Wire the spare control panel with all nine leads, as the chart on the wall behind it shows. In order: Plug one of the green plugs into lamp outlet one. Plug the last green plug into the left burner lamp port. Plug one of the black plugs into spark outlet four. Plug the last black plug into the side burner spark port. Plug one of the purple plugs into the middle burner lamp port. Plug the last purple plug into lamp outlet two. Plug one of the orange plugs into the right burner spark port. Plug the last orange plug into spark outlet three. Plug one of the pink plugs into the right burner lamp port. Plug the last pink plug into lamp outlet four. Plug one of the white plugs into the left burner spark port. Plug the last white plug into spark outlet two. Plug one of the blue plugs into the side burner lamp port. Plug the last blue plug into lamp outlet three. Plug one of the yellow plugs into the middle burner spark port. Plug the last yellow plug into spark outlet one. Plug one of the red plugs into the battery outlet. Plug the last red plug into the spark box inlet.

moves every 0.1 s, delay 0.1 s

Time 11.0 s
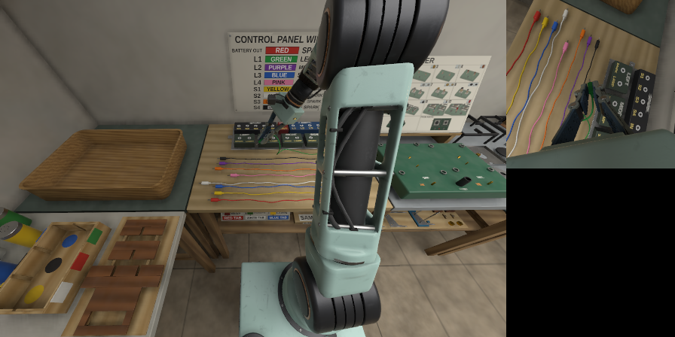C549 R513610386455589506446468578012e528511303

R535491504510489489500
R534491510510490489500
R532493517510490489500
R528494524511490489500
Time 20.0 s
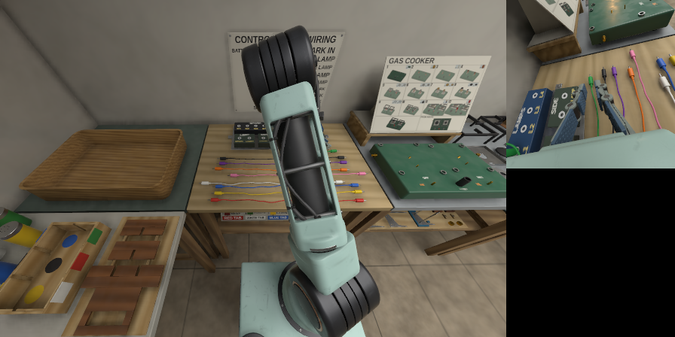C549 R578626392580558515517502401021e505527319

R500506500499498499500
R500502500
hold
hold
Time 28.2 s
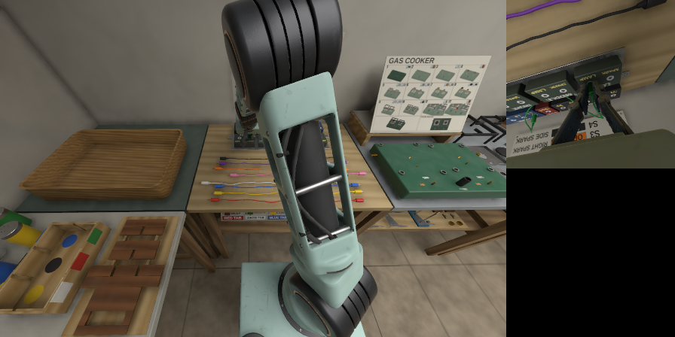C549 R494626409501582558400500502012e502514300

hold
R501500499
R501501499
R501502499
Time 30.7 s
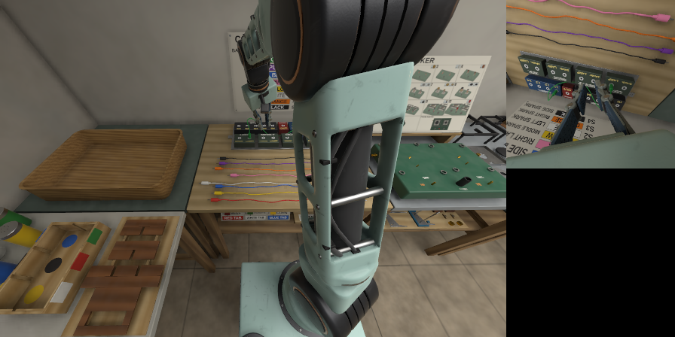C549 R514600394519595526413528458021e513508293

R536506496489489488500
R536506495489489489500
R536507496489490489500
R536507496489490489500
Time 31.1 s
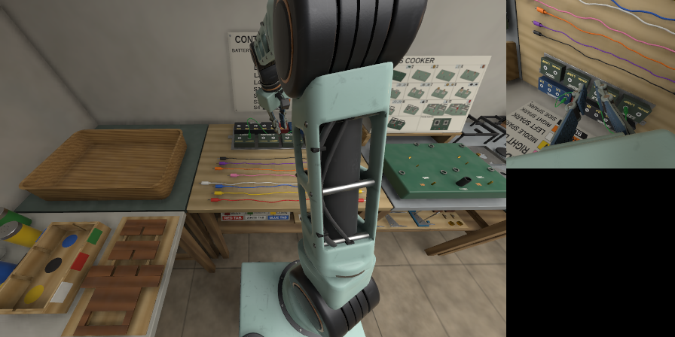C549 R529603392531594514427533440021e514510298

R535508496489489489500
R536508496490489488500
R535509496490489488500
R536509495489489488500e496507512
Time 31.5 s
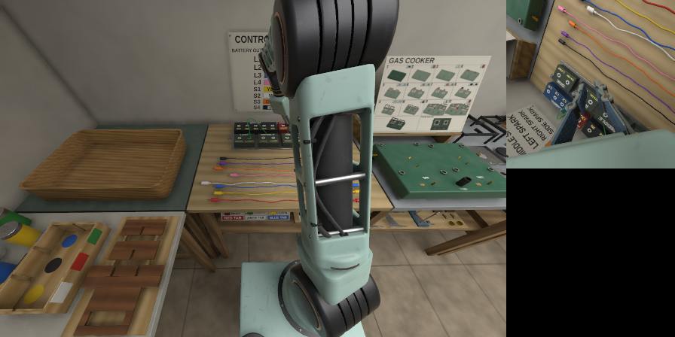C549 R545606390545589505444532424021e515513304

R537509496489489489500e496507511
R536508496490489489500
R536508496490490489500
R535508496489490489500
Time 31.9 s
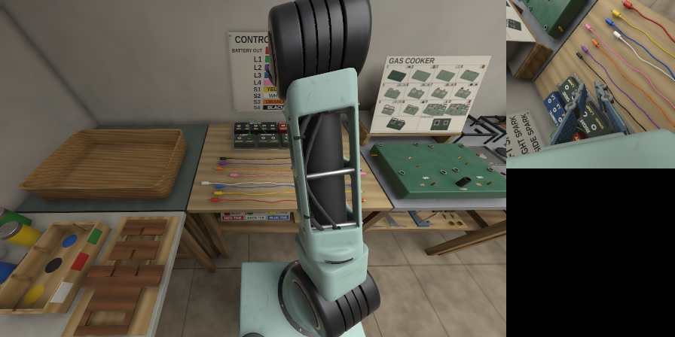C549 R561610388558582499462526411021e514516308

R535509496489489488500
R535510496490489489500
R532515496490489489500
R528520497490489489500
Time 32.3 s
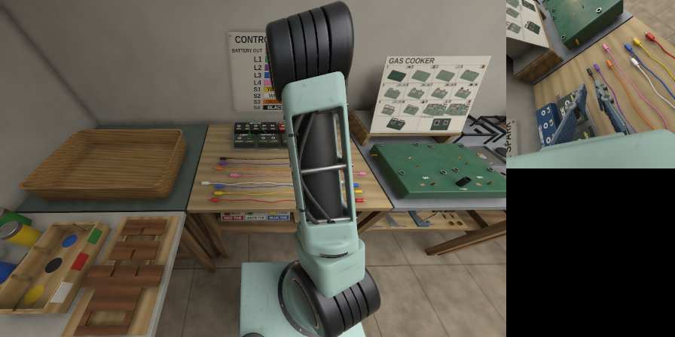C549 R576615386571571497481515403021e513520314

R521526498490489489500
R515529498490490489500
R508526499493492492500
R504521500496495495500
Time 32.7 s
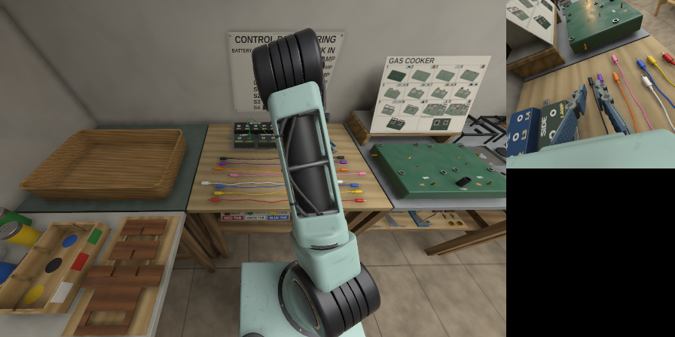C549 R583627384581559498497502400021e509528321

R501513500498498498500
hold
R500501500
hold
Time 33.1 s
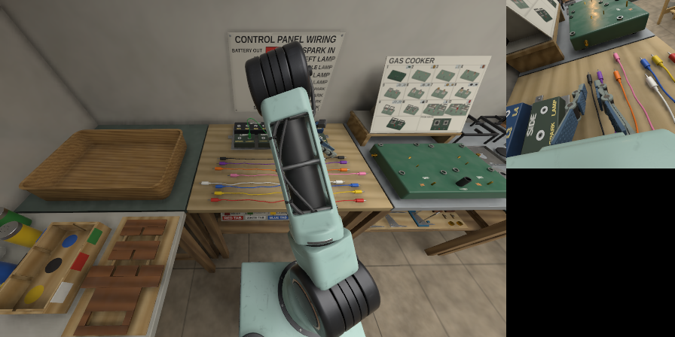C549 R584630385582558499498500400021e508530323

hold
hold
R508502500
R517504501500499500500
R525507501
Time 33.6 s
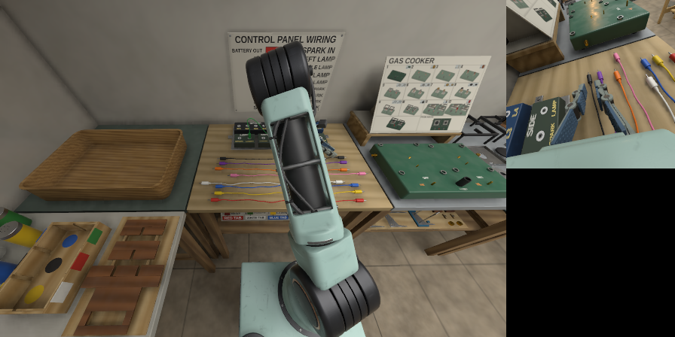C549 R586631385582558499499500400021e509531324

R527509501500499500500
R519511501
R509511501
R502510501
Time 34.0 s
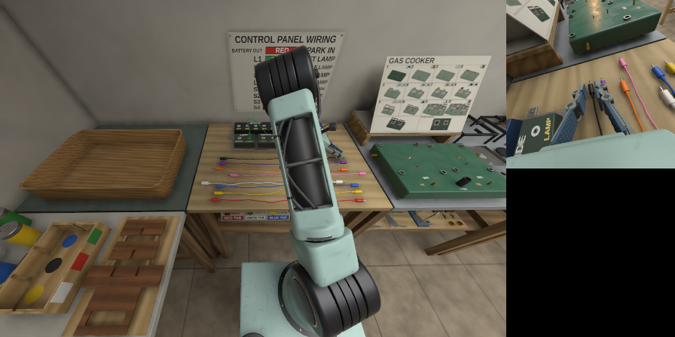C549 R595635385582558500500500400021e512534328

R500508500
hold
R499503500500500500500
hold
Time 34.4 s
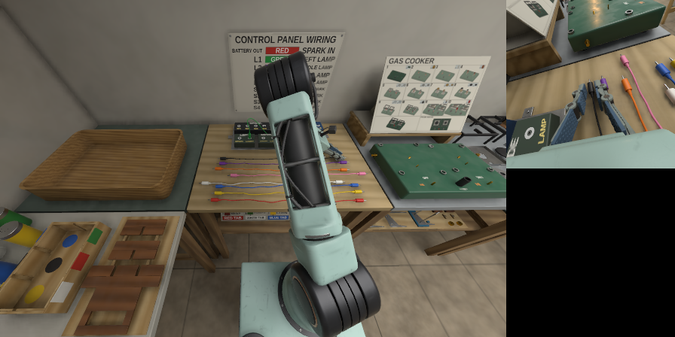C549 R595637385582557500500500400021e512535329

hold
R500503500500500501479
hold
hold
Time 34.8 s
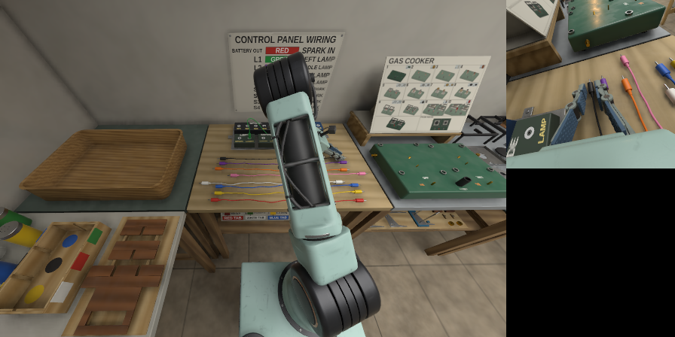C549 R596637385582557499499500400016e512535329

R499503501
hold
hold
R499496501501500501500
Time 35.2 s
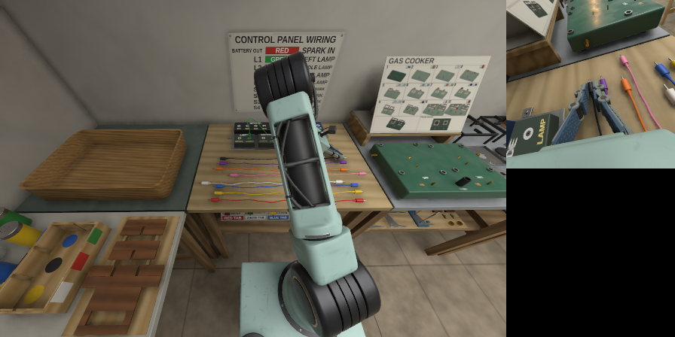C549 R596637385582557499499500400012e512535329

R499485501503502503500
R497471499505505505500
R491463497508508508500
R481464495510510510500
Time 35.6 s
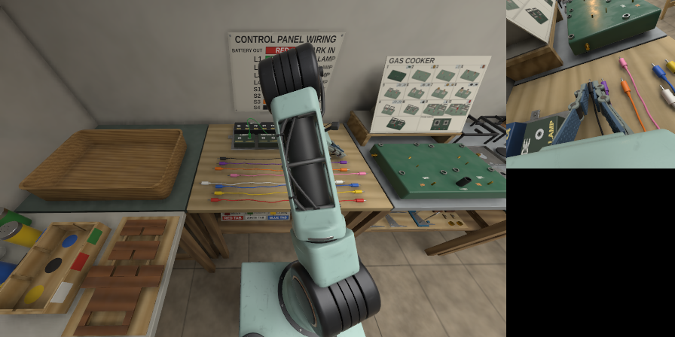C549 R594628385579562499495506400012e515526321

R471470493510511511500
R463476492510511511500
R460481491510511511500
R459484491509511511500
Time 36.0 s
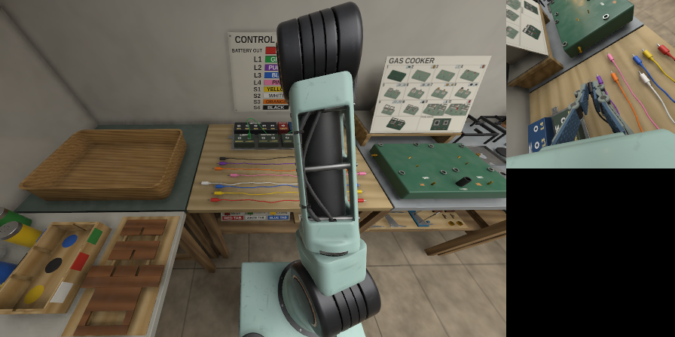C549 R581616382568574499477520405012e517516309

R459484491509511511500
R458484491510511511500
R458484490510511511500
R459484491510511511500
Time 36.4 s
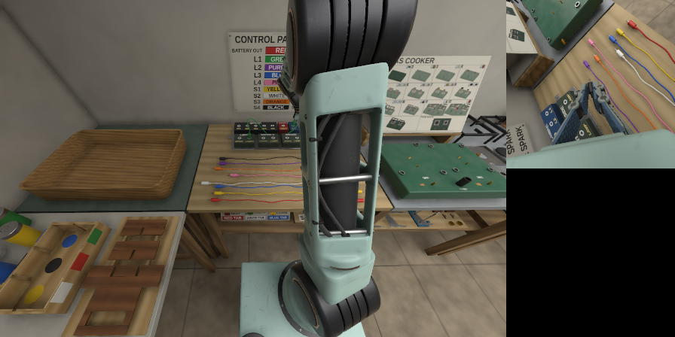C549 R563608378555583502459529414012e518509298

R458483492510511511500
R458484497509511511500
R458485503509511511500
R461487513510511511500
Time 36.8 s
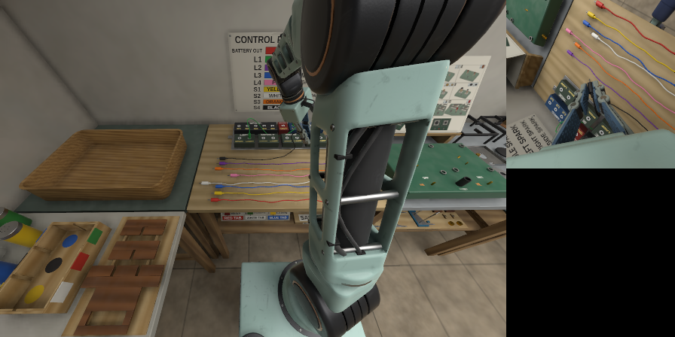C549 R545601376542590507441533427012e519505289

R463489522511510511500
R469494531510510511500
R476496538510510511500e491508516
R481498542511510511500
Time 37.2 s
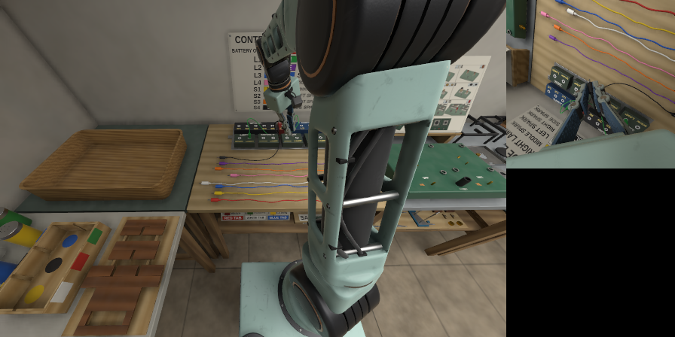C549 R530597387529594515425533443012e516507293

R483499542511510511500
R485500544512511511500
R485500544512510511500
R485500544512510511500
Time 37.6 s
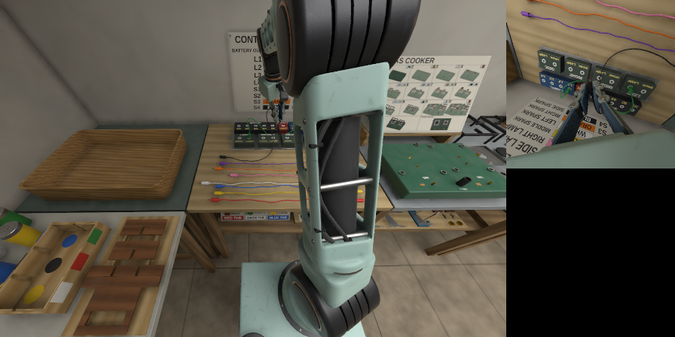C549 R523597406518595527412527461012e514512302

R485500543511510510500
R485503543511510510500
R485509541512510511500
R489520534512511511500
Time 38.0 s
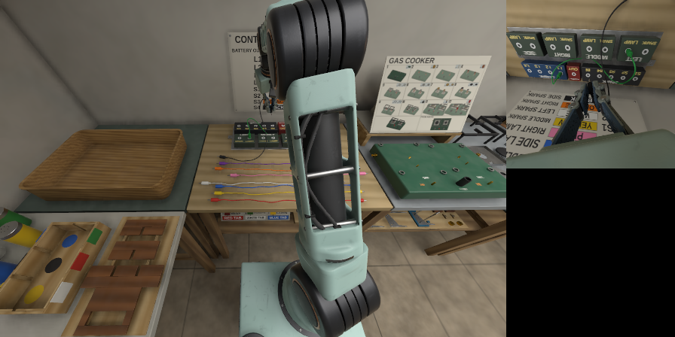C549 R516598425508592539404518479012e513518311

R493532523511510511500
R496538512511509510500
R499538505510509509500
R500531500507507506500
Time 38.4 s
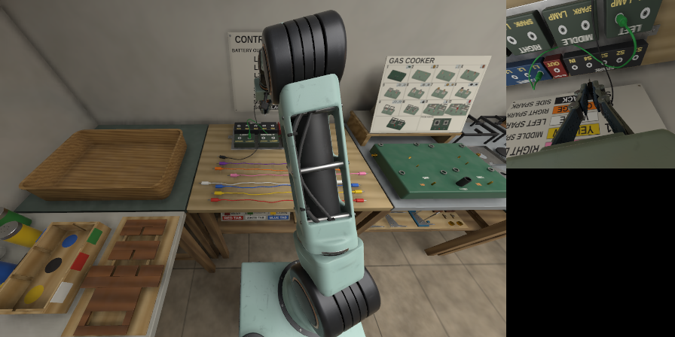C549 R513611434502585553400505496012e513520314

R501523499504504503500
R501514499
R501507499
hold
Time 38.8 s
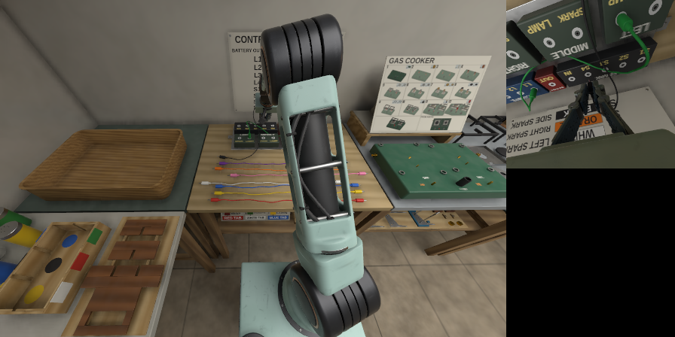C549 R513620434501582557400500502012e512521315

hold
hold
R500504500
R500508499
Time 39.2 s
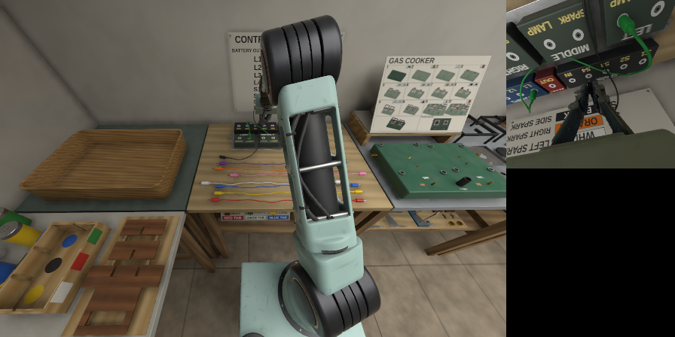C549 R513621434501582557400500502012e512522316

R500509499501500501500
R500506500
R500505500
R500505500
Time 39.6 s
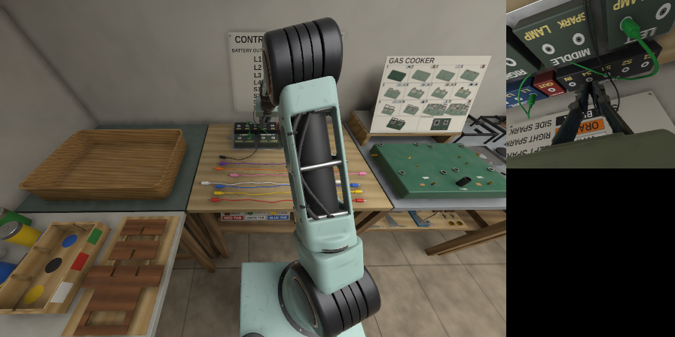C549 R513623434500581559400499502012e513522316

hold
R500504499
hold
hold
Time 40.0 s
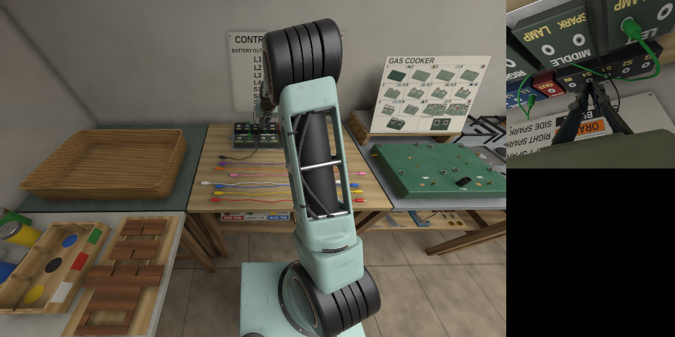C549 R513624434500581559400499502012e513522317

hold
R500508500498500500500
R500512500
R500515499497500500500
